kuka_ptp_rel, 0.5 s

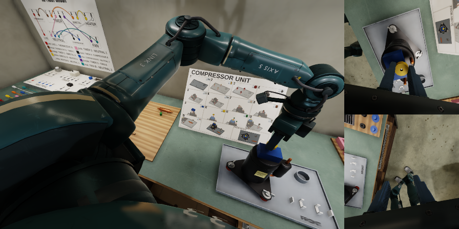R joints 114 74 -99 119 -77 100 80, 366 -329 278, -1 0 -100, -57 -82 1, 48. L joints 105 19 -109 85 -75 78 149, 497 60 197, 0 0 -100, 100 -5 0, 25. Torso joints 477. Base. Head 48 41. Camera 85 63 553, 50 56 -66, 75 -67 0

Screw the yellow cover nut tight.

L: PTP_REL {A1 -2.85, A2 0.78, A3 4.10, A4 -0.01, A5 -3.24, A6 2.74, A7 -52.83}
L: GRIP(0.0)
